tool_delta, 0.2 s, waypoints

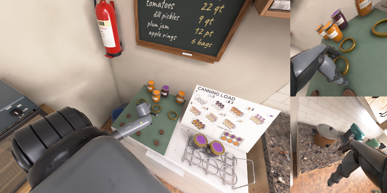R 626 297 -112, 2 100 0, 97 -2 25, 96, tips 17 -13 122, 29 106 123, 6 107 125, -18 107 121. L 15 716 461, -1 100 0, -17 0 -98, 84, tips 17 3 123, 28 -97 125, 6 -97 124, -13 -40 66. Base. Camera 740, 0 75 66, 100 0 0

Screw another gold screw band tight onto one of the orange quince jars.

R500500500 L500500499500500500489t500494500i500506500m500505500r500500500 B500500500
